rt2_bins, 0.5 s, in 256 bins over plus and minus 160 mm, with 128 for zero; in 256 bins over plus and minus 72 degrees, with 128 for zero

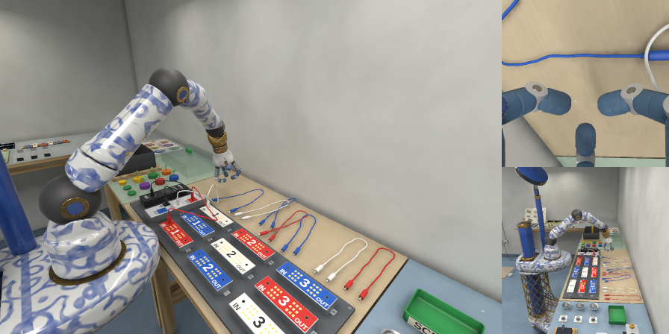R 614 183 88, 26 6 -96, -62 78 -12, 25, tips 0 -22 133, 17 10 132, -17 10 133. Base. Camera 42 -607 538, 62 69 -37, 75 -66 1

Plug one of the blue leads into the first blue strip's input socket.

0 121 102 128 127 146 124 223 128 130 127 125 126 127 131 126 127 128 128 128
